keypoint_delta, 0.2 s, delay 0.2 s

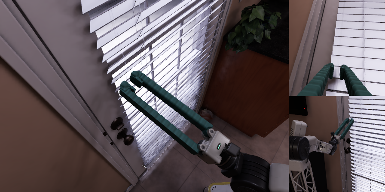R -73 369 316, -75 -35 57, 60 0 80, 21. Camera 1630, -8 80 59, 99 10 0

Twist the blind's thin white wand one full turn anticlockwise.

R482501483526500539538500527
